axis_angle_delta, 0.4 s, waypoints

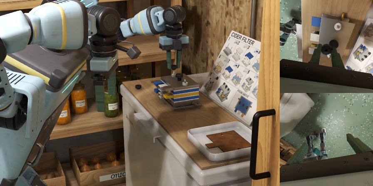R 354 -247 302, 0 0 -100, 0 -100 0, 110. L 457 459 175, -1 0 -100, 90 44 -1, 27. Base. Camera 648 -1357 748, -17 92 -35, 98 17 -3

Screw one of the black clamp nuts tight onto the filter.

right position: 0.0 0.0 0.0; rotation: 0.92 -0.23 -0.33 0.1
left position: 4.6 -3.6 -0.8; rotation: 0.02 -0.01 1.00 18.4; gripper: 0.0
base: 0.0 0.0 0.0
